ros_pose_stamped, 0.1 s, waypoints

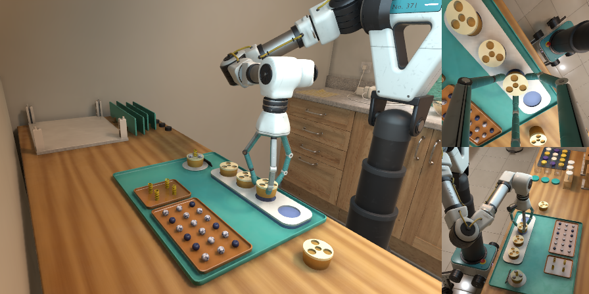R 394 -115 54, 0 0 -100, -39 92 0, 52, tips 0 -32 199, 28 16 199, -28 17 199. Base. Camera 901 371 414, -55 -76 -35, -82 57 4
pose: {position: {x: 0.3938, y: -0.1154, z: 0.0536}, orientation: {x: 0.199, y: -0.980, z: -0.002, w: 0.000}}
gripper: {position: 0.0517}
thumb: {thumb_x: 0.0000, thumb_y: -0.0322, thumb_z: 0.1989}
index: {index_x: 0.0280, index_y: 0.0157, index_z: 0.1992}
middle: {middle_x: -0.0276, middle_y: 0.0170, middle_z: 0.1987}
base: {forward: 0.0000, left: 0.0000, turn_left: 0.000}

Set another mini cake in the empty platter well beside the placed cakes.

pose: {position: {x: 0.3934, y: -0.1158, z: 0.0410}, orientation: {x: 0.196, y: -0.981, z: -0.001, w: 0.001}}
gripper: {position: 0.0370}
thumb: {thumb_x: 0.0000, thumb_y: -0.0303, thumb_z: 0.1989}
index: {index_x: 0.0235, index_y: 0.0131, index_z: 0.1980}
middle: {middle_x: -0.0236, middle_y: 0.0140, middle_z: 0.1987}
base: {forward: 0.0000, left: -0.0003, turn_left: 0.000}
